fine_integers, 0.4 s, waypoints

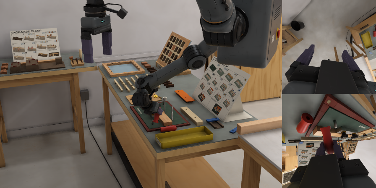R 490 -215 97, -6 -78 -62, 100 -8 0, 30. L 371 466 593, 0 0 -100, 0 -100 0, 94. Base. Camera -260 1364 883, 44 -82 -36, -89 -46 -2
48995,-21482,9661,17562,16297,-8537,3002,37106,46604,59322,-31414,-6,2,9400,0,0,0

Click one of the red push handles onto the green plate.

49248,-22128,10054,14019,16957,-8138,0,37091,46597,59336,-31413,-10,4,9400,10,-7,1
